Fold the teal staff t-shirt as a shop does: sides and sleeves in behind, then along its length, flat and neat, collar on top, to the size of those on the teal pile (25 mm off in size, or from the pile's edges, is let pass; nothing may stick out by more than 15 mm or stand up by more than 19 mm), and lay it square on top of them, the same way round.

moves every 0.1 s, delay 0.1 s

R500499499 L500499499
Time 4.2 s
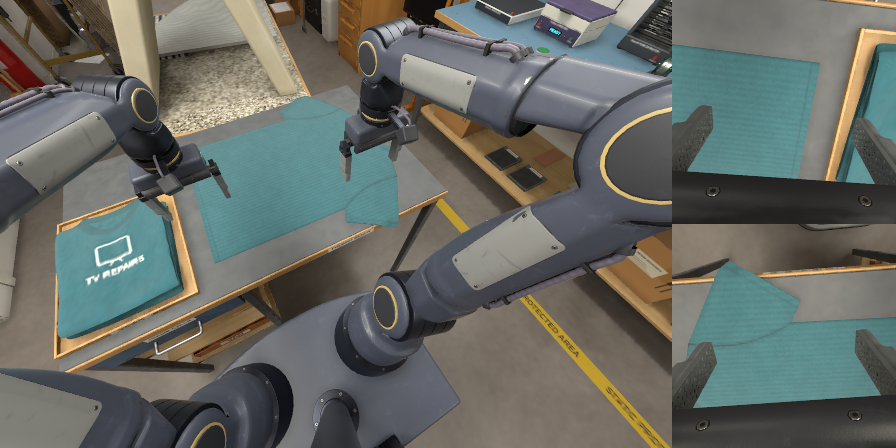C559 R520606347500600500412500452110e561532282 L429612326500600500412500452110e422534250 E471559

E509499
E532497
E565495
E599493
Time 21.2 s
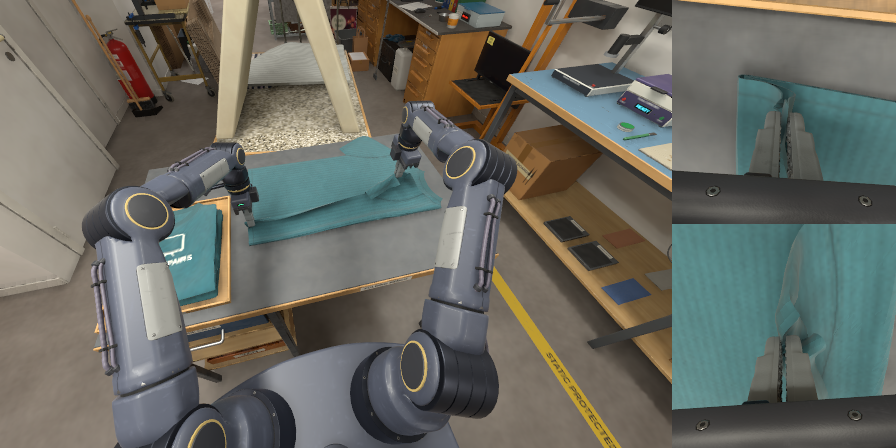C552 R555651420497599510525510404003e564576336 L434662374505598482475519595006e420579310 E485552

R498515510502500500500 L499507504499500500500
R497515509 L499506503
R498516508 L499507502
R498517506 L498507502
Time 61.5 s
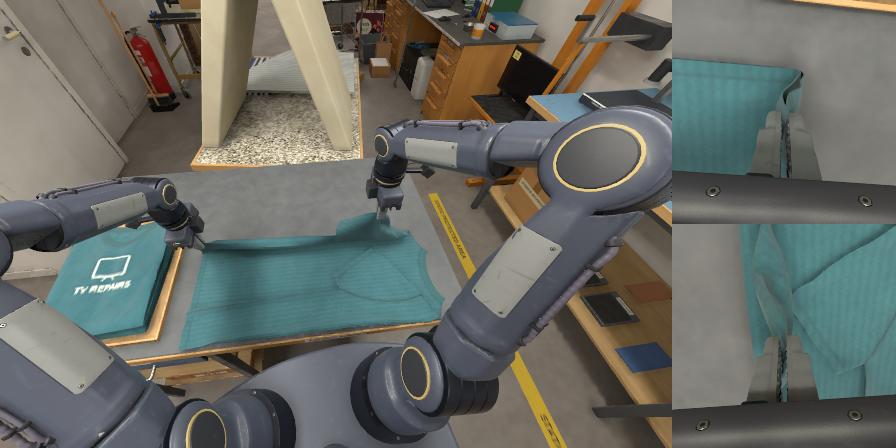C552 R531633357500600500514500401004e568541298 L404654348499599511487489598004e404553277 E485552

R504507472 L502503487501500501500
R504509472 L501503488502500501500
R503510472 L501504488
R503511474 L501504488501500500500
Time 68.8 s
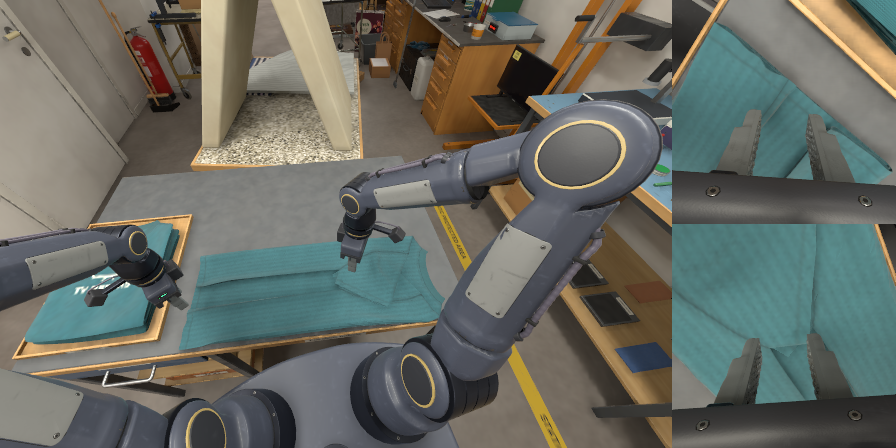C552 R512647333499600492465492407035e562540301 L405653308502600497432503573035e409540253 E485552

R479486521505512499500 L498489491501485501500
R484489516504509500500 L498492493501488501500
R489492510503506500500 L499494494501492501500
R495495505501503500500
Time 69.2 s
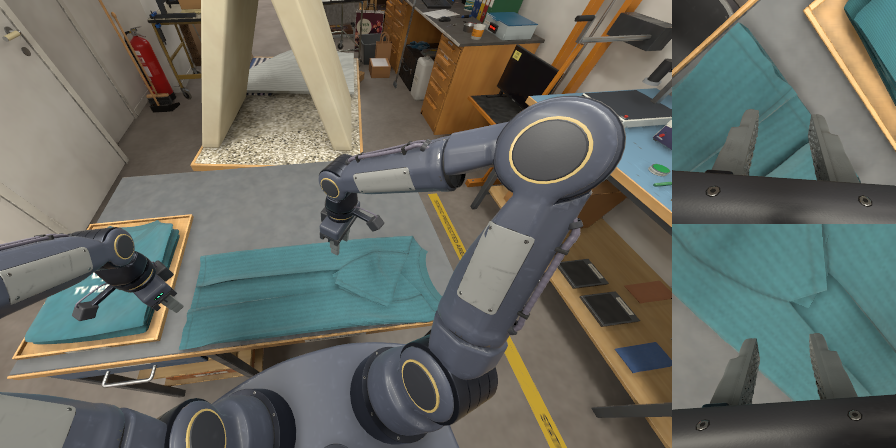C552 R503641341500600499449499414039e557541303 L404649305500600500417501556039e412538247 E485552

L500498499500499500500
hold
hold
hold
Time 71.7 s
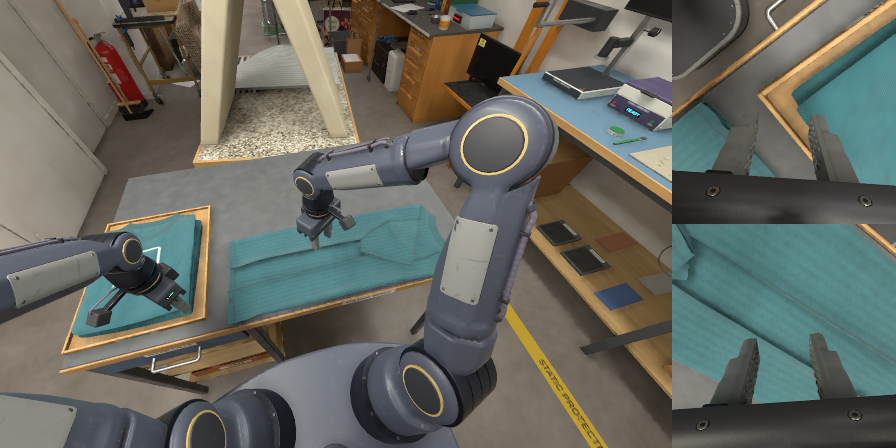C552 R489644346501600500438500422039e546544311 L408651304501600500410501543039e412538248 E485552

R458512508501511499500 L515509500500487499500
R459512508501511500500 L516509500500488499500
R459512507501511500500 L516508500500488499500
R458513508501511499500 L516508500500488499500
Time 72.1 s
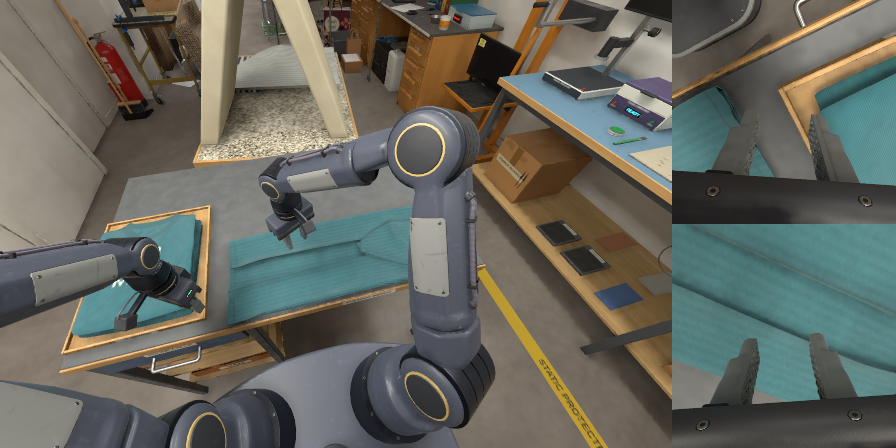C552 R472650349502600501426502433039e530551318 L415655305502600500403502526039e413538251 E485552

R459512508501511499500 L515508500500488499500
R458513508501511500500 L516508501500488499500
R460512508502510500500 L515507500500488499500
R459512508502511500500 L516508500500488499500
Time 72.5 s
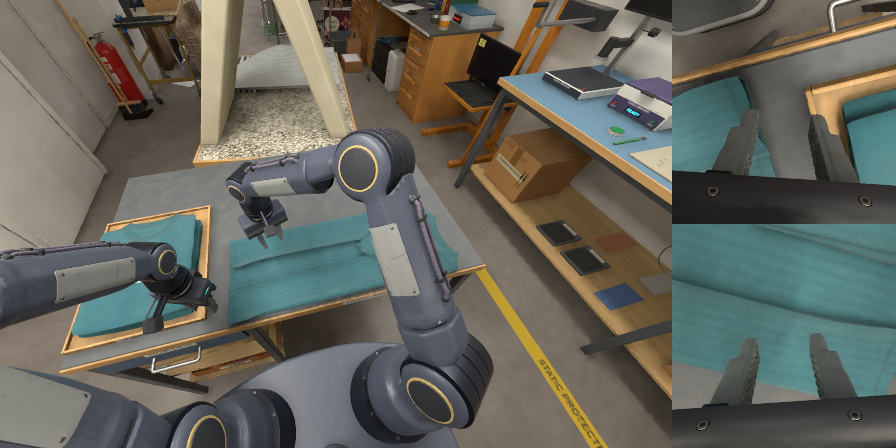C552 R454655353504600501416504446039e513560321 L421658305504600500400504508039e414539256 E485552

R460512508501511500500 L515508500500488499500
R460512508501511500500 L516508501500488499500
R460512508501511499500 L516508500500488499500
R464511507501509500500 L514507500500490499500
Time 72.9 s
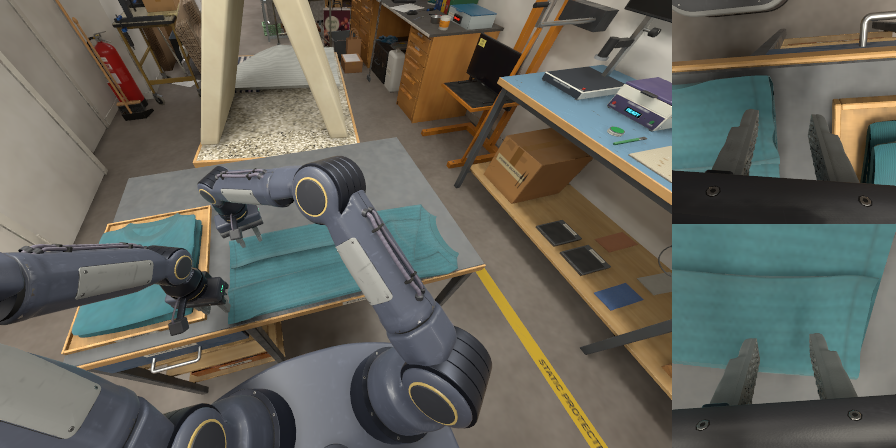C552 R436661357505600502408506461039e497573321 L427662306505600501401505489039e415539261 E485552

R469509506501508500500 L512506500500491499500
R478506505501506500500 L510504500500493499500
R485504503501504500500 L507503499500496499500
R493501502 L504501499500498500500
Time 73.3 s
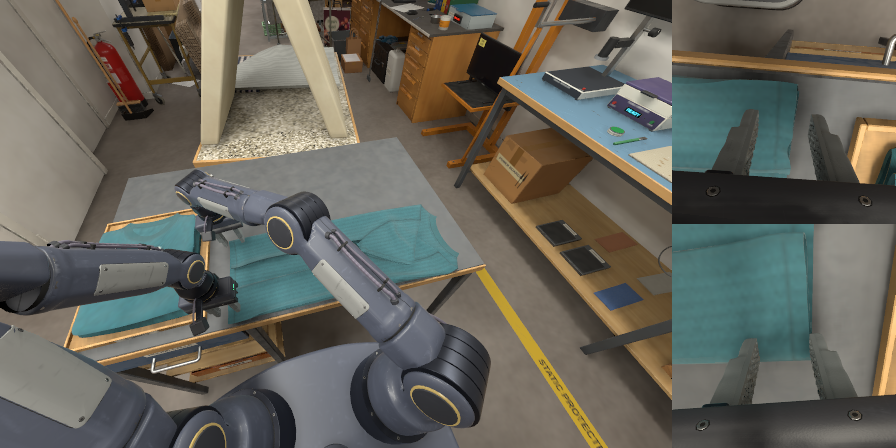C552 R422665359507600501404507472039e484591318 L432665306506600502403507476039e417540265 E485552

hold
R501498500500500501500
hold
hold
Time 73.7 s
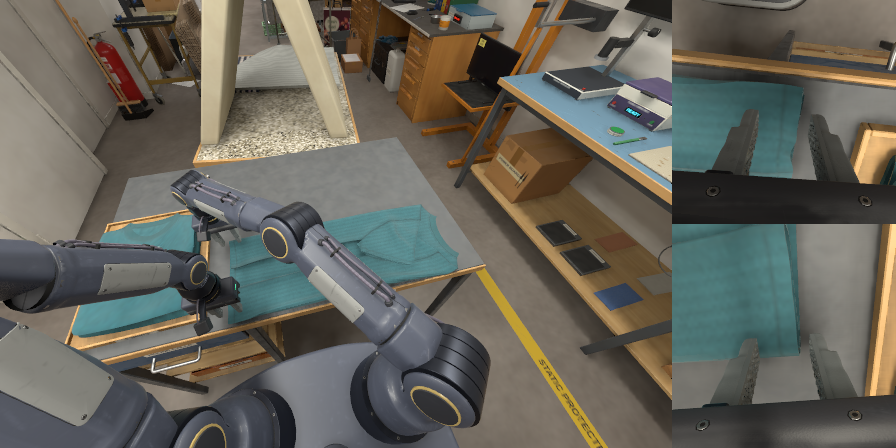C552 R420666360507600502404507474039e482595317 L433665306506600502404507474039e418540265 E485552

R501501499 L501501500
R501503499 L501503500
R502506499 L501506500
R502507499 L501508499
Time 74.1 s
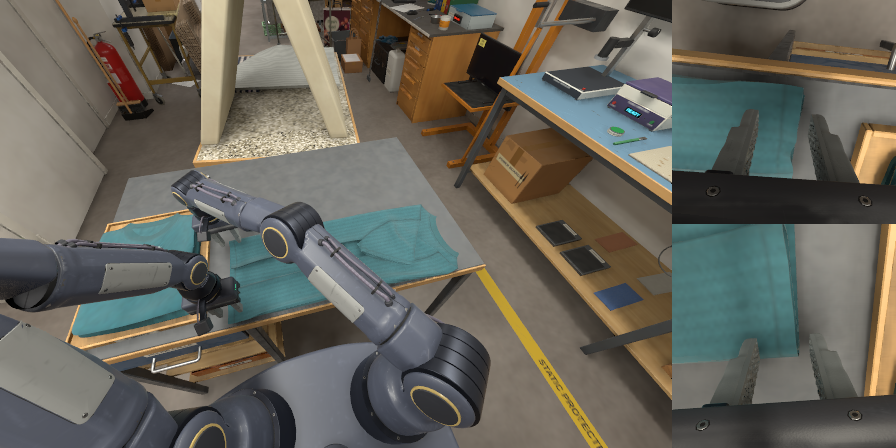C552 R420666360507600502404507474039e482595318 L433666306507600502404507474039e418540266 E485552

R502508499 L501508499
R501508500 L501508499
R501508500 L501508499
R501507499 L501508500
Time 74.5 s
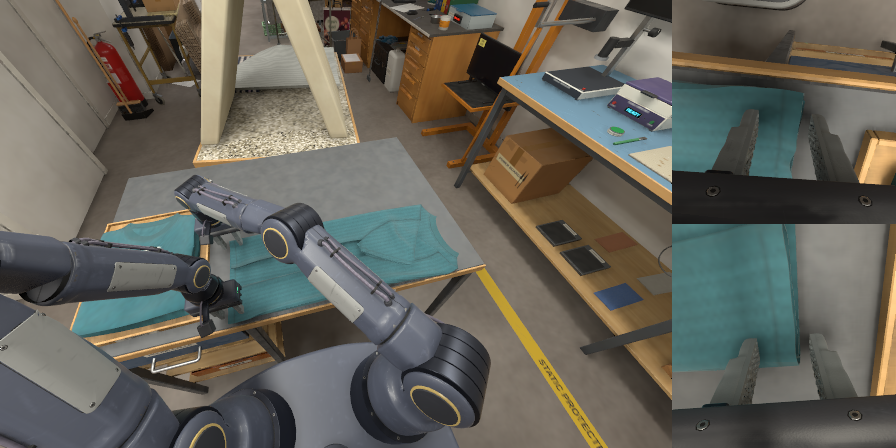C552 R420670360507600502404507474039e481597318 L433670306507600502404507474039e418542270 E485552

R502505499 L501506500
R502504499 L501504500
R501503499 L501502499
R501502499
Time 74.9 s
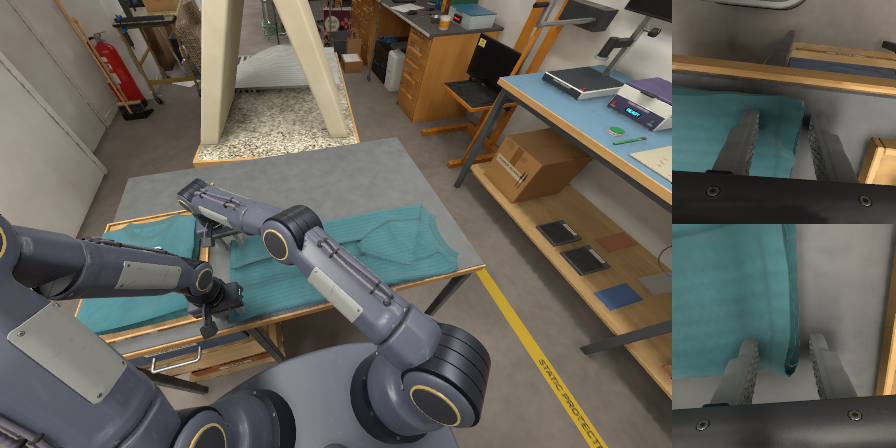C552 R420673360507600502404507474039e481598318 L433673306507600502404507474039e418543273 E485552

hold
hold
R502502499500500501496 L502501500500500501496
R503502500500500501492 L503501500500500501492
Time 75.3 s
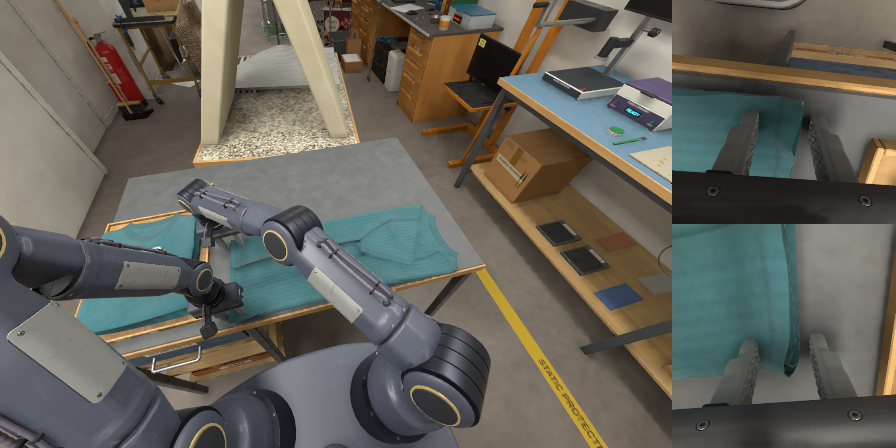C552 R420673360507600502404507474039e481598318 L433673306507600502404507474039e418543274 E485552

R504502500 L504501500499500501500
R503502499499500501495 L504501500499500501488
R503502500499500502500
R503502499499500502494 L502502499499500502493
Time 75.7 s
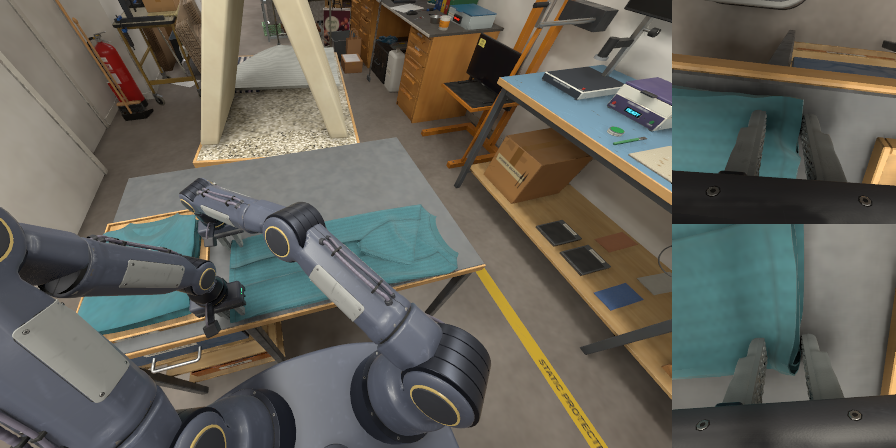C552 R421672360506600502404506474027e482596319 L434673307506600502404506474028e419543274 E485552

R504502499 L503502499
R503502499500500501496 L503502499500500502497
R503502500500500501500 L503502499
R503502500499500501495 L503502499499500501496
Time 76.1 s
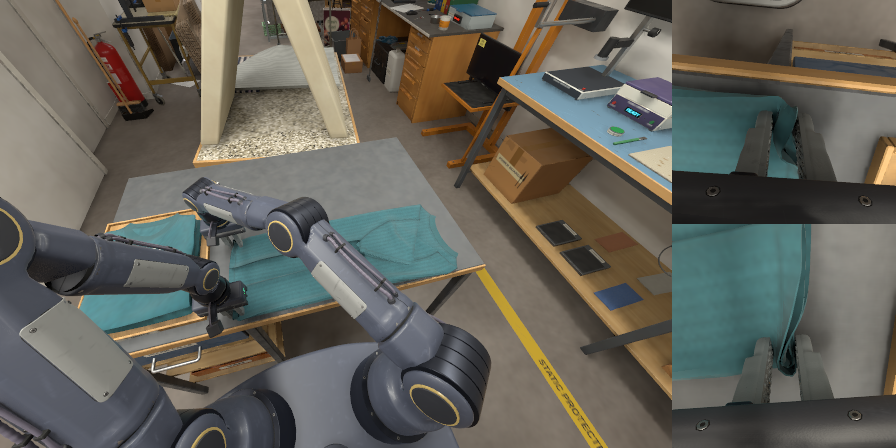C552 R422672361504600502403504474018e484594320 L435673307504600502403504474018e421543275 E485552

R504502500499500501500 L504502500499500501500
R504502499500500502493 L503502500499500502493
R505502500500500502493 L504502500499500502493
R505503500 L504502500
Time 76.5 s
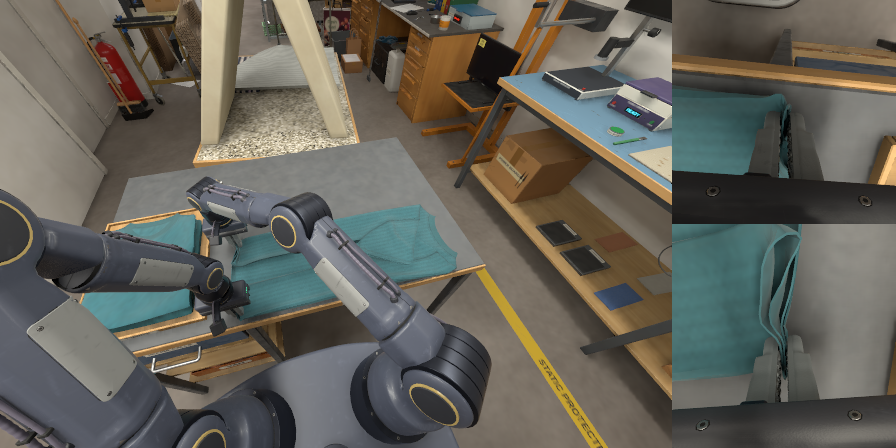C552 R423672361502600501403502474005e485592321 L436672307502600501403502474006e422543276 E485552

R504502500499500501500 L505502500500500501500
R504502500 L504502499500500501500
L503502499
hold
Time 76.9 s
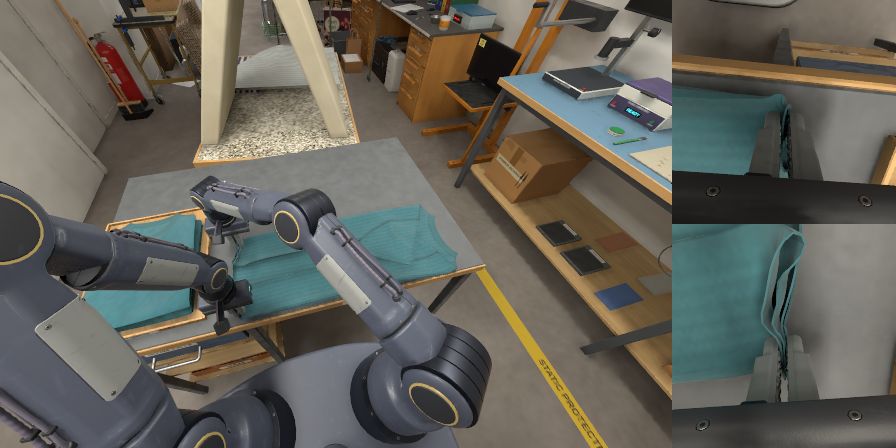C552 R424672361501600500403501474005e487590322 L437672307501600501403501474006e424542277 E485552

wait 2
R503498499 L503497499499500501500
R504493499500500501500 L503492499
R505489500 L504488500
R506486501 L506486500
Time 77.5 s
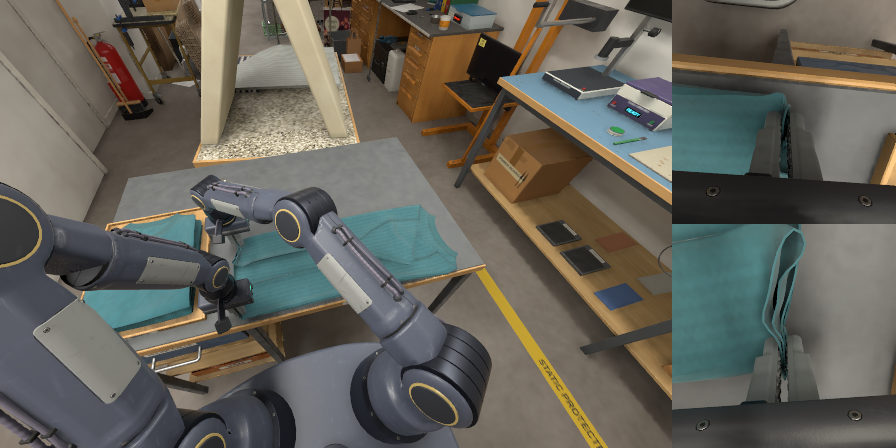C552 R424671361500600500403500474005e488589322 L437671307500600500404500474005e425542275 E485552

R507485501 L508485500
R509482501 L509483501
R512481502 L511481502
R513479503 L513480503
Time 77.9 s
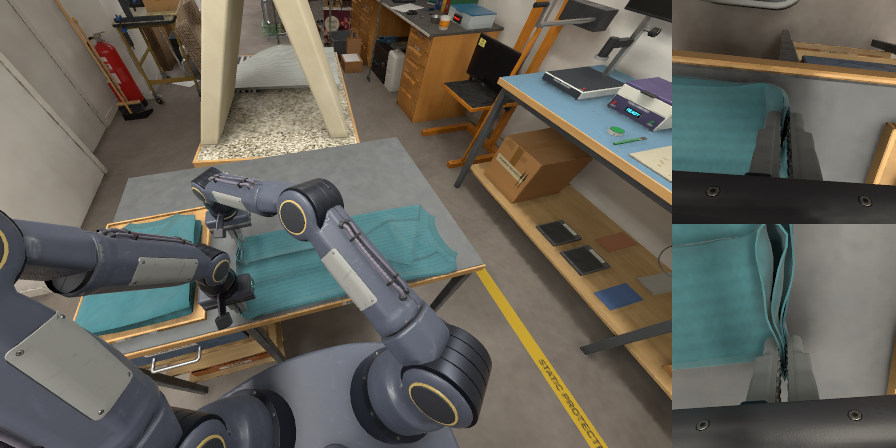C552 R427665362500600500403500474005e491583322 L440665308500600500403500474005e425539270 E485552

R514480502 L513480503
R514480502e513487503 L514481502
R514480502e514488504 L514481502
R514480502 L514481503
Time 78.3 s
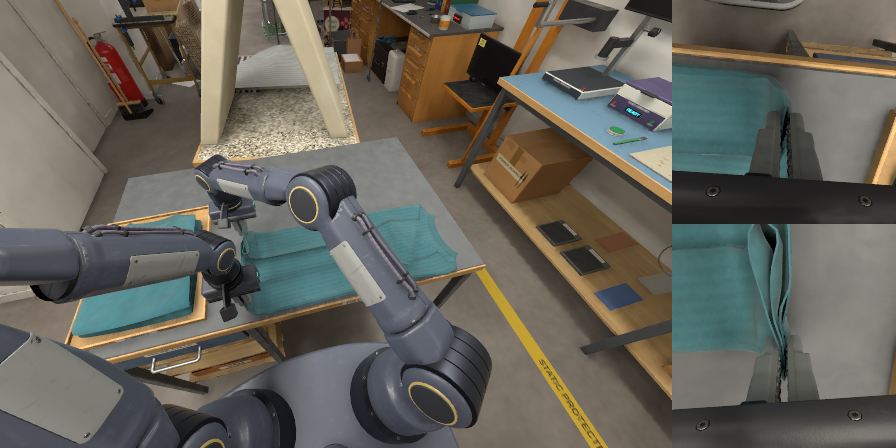C552 R432657363500600500403500474005e496576322 L445656309500600500404500474005e426537264 E485552

R515481503 L515481503
R515481503 L515481503
R515481502 L515481503
R514481502 L515481502
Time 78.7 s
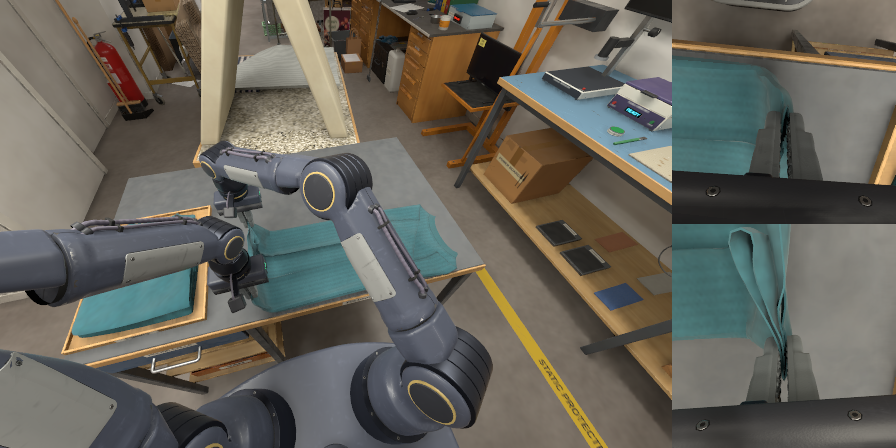C552 R438649364500600500403500474005e502570323 L451648311500600500403500474005e427535260 E485552

R515481503 L515481503
R515481503 L515482502
R515481503 L515482503
R515482502 L515482503
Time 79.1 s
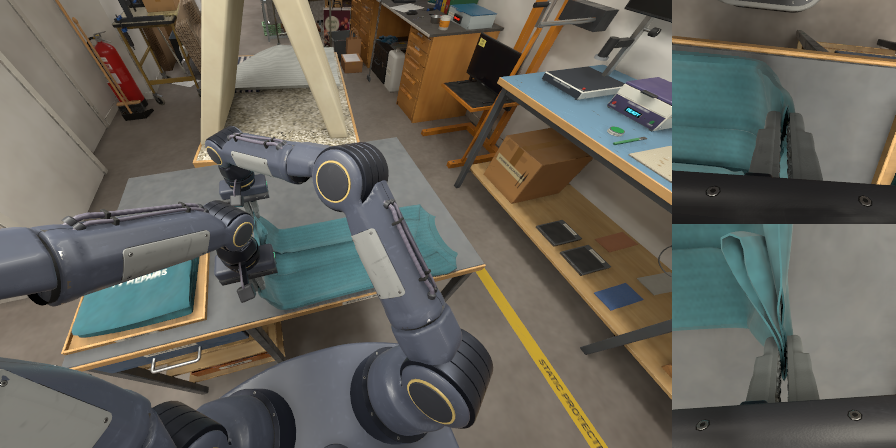C552 R444641366500600500403500474005e507565322 L457640312500600500404500474005e428534257 E485552

R515482502 L515482503
R515481502 L515482502
R515481503 L515482502
R515482503 L515482503
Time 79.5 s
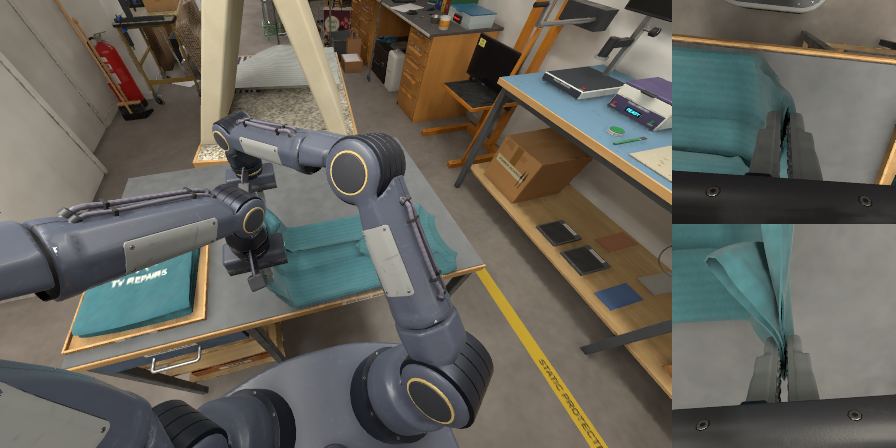C552 R450633367500600500403500474005e513561321 L463633313500600500403500474005e429534256 E485552

R516482503 L516482503
R516482503 L516483503
R516481503 L516482503
R515482502 L515482502
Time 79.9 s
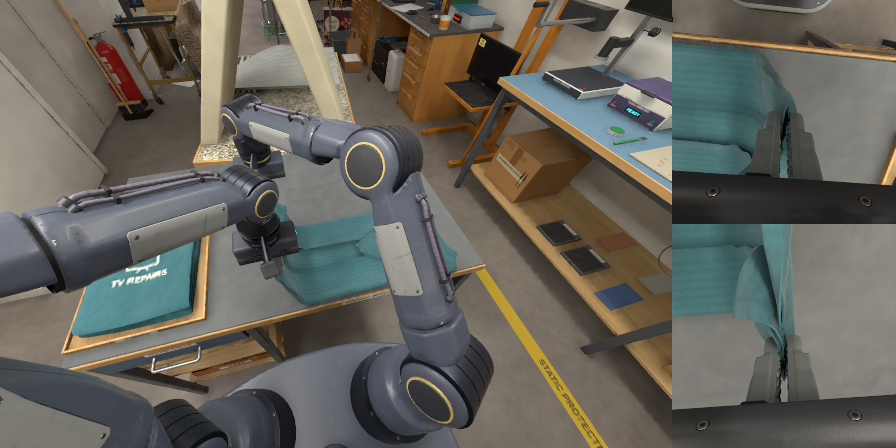C552 R457625369500600500403500474005e518557320 L469625315500600500404500474005e430534256 E485552

R515482502 L515482502
R516482503 L515482503
R515483503 L515484503
R513484502 L514485502
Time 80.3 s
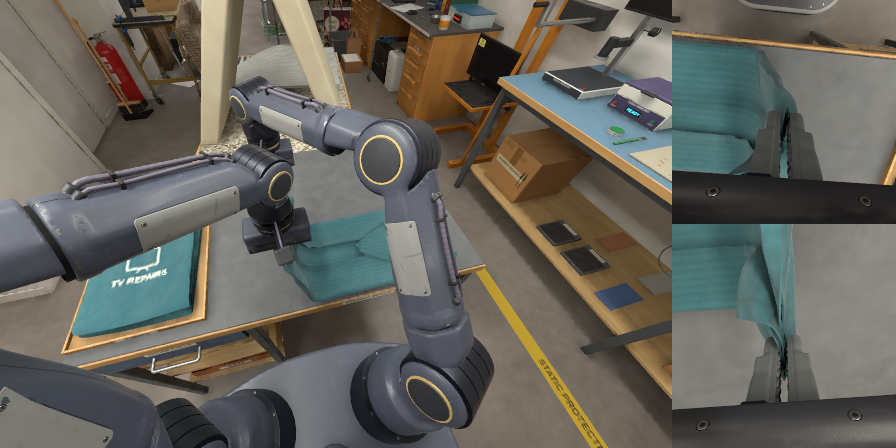C552 R463618370500600500403500474005e522554319 L476618316500600500403500474005e432533257 E485552

R511486501 L511487501
R509488501 L509489501
R507492501 L507492501
R505494501 L505494500
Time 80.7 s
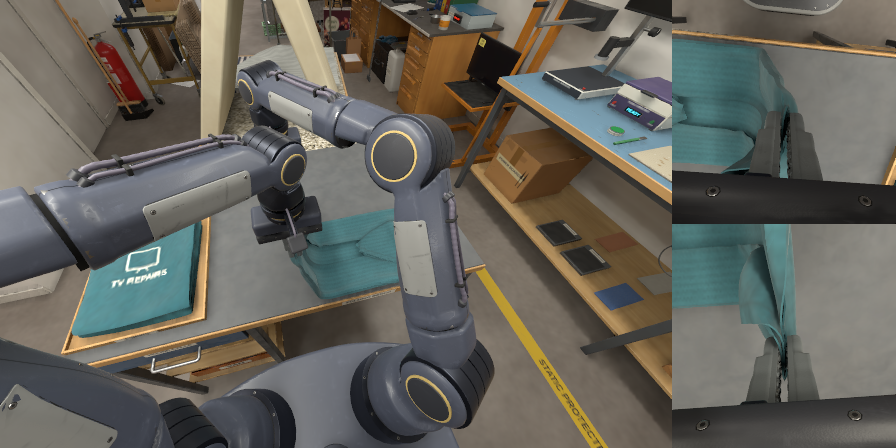C552 R468612371500600500403500474005e525552318 L481612318500600500403500474005e434533258 E485552

R503497500
L501499499
hold
hold
hold
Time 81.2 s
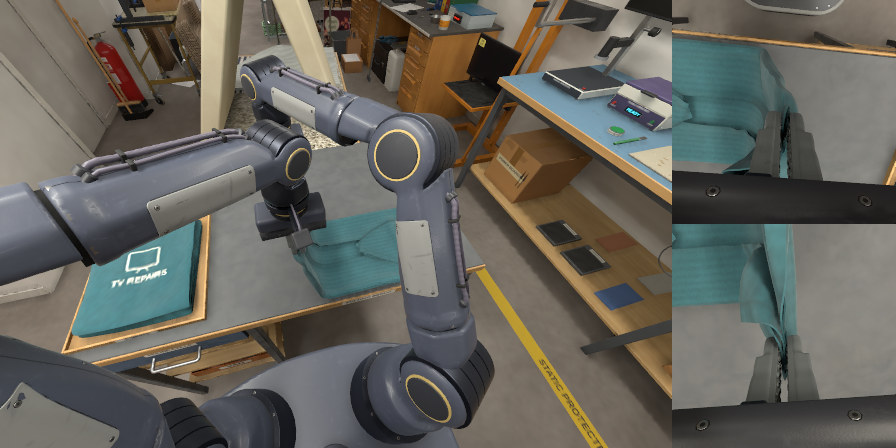C552 R469611372500600500403500474005e526552317 L482611318500600500403500474005e435533258 E485552

L500499499
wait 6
B500498500
B500489500
B500476500
B499463500
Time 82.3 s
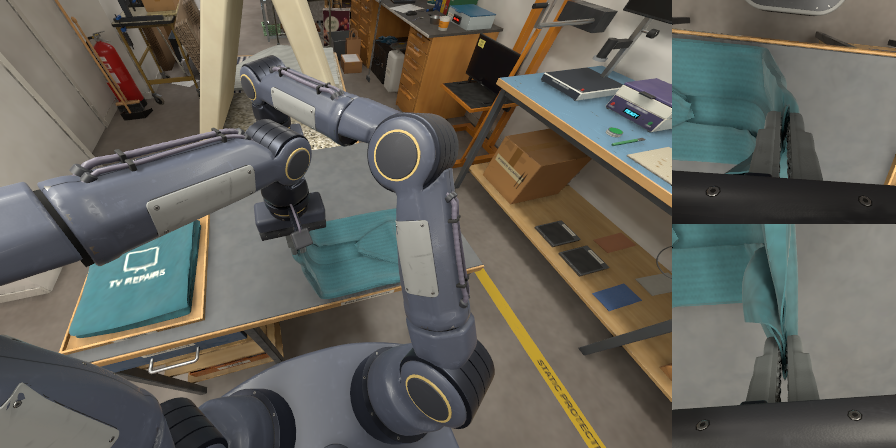C552 R469611372500600500403500474005e526552318 L482611318501600500403501474005e435533258 E485552

B499452499
B499444499
B499440500
B499436500
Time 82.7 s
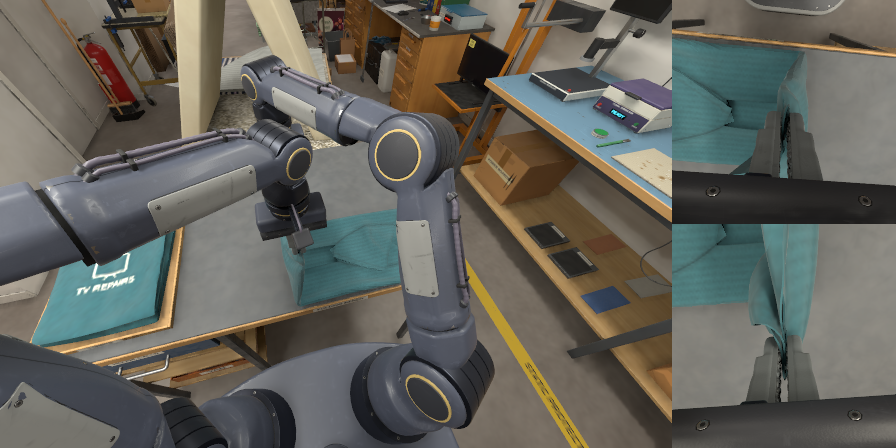C552 R469611372500600500403500474005e523551317 L482611318500600500403500474005e432533258 E485552

B499438499
B499440499
R501499499 B499448500
B499458500
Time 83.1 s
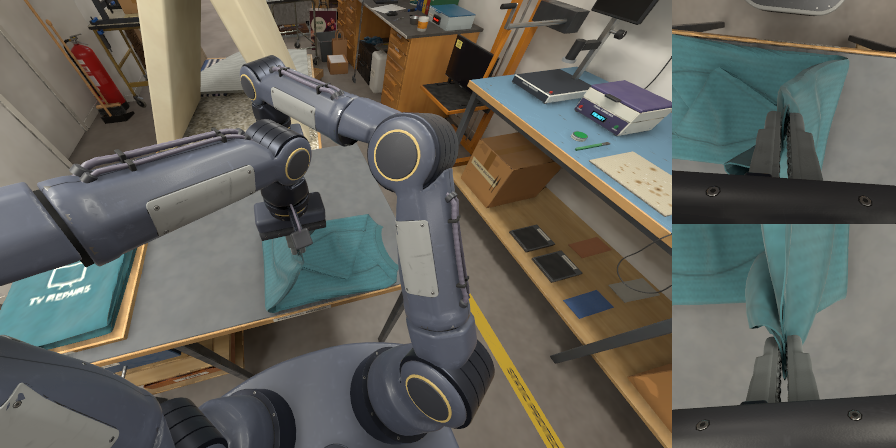C552 R469611372500600500403500474005e522552317 L482611318500600500403500474005e431533257 E485552

B499469500
B499482499
hold
hold
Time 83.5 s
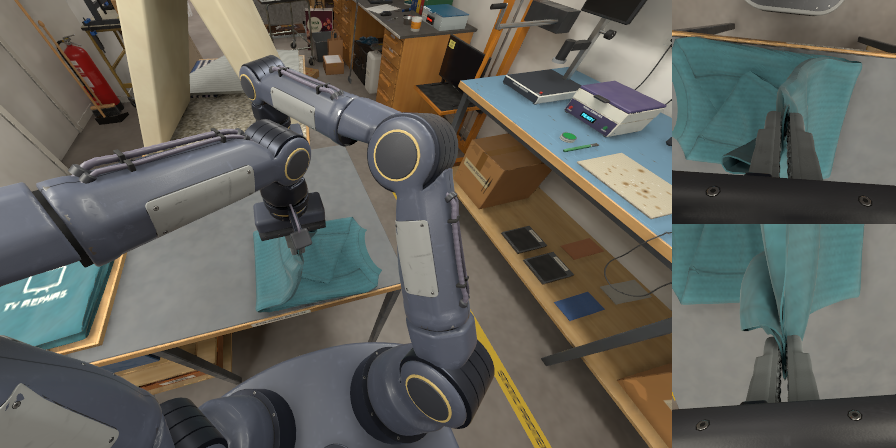C552 R468611372500600500403500474005e524552317 L481611318500600500403500474005e433533258 E485552

hold
hold
hold
hold
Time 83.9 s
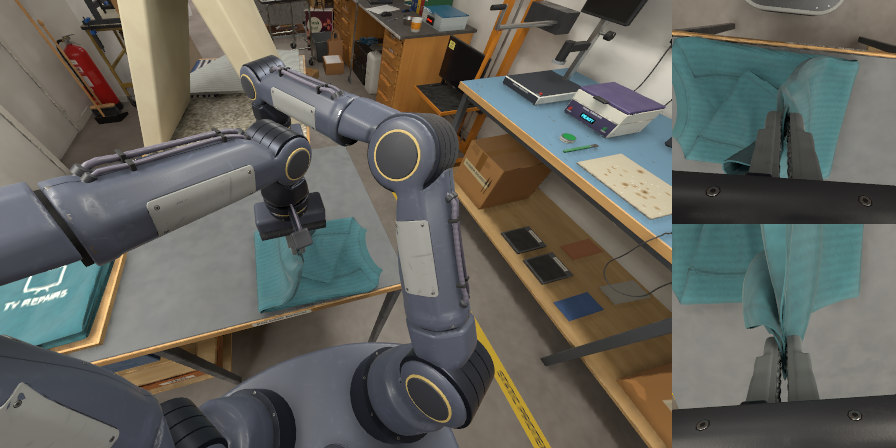C552 R469611372500600500403500474005e526552317 L482611318500600500403500474005e435533258 E485552

hold
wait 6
R501501499 L501501499
R503504500500499500500 L503504500
R504506500 L504506500
